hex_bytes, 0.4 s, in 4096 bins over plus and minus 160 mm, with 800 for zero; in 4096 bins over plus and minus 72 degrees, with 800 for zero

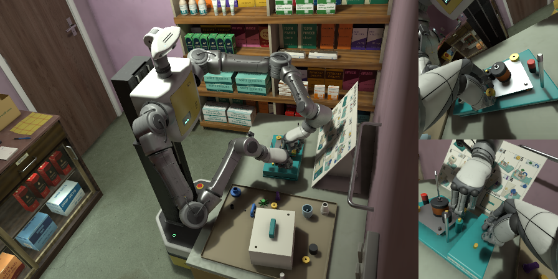R 124 1106 1057, 15 95 26, 98 -11 -15, 5, tips 17 40 134, 26 61 136, 7 61 135, -11 43 71. L 191 1119 1146, 0 100 -1, 100 0 -3, 19, tips 15 -32 134, 26 -67 135, 7 -67 135, -10 -43 64. Base. Camera 1168, -12 65 75, 98 18 0

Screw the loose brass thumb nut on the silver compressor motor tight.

800800800800800800DB28008008008008008008008008008008008008138018048028023C7C7A7FA8307F18017E67FF8007D9800800800800800800800
